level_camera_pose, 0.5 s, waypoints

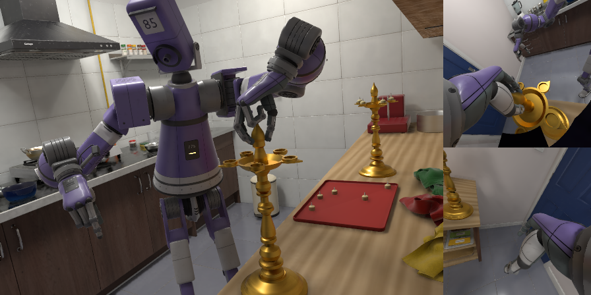R -343 312 780, 24 97 8, 32 0 -95, 52, tips 15 1 125, 15 93 126, 6 43 74, -10 40 66. L 65 130 735, 0 100 -1, 99 0 10, 24, tips 13 -27 125, 24 -66 126, 5 -65 125, -10 -43 56. Base. Camera 505, -2 19 98, 99 12 0
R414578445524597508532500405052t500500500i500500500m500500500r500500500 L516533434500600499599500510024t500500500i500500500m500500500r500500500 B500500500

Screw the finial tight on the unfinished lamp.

Rm500501500 L516532434500600501562499578033t500505500i500495500m500495500r500501500
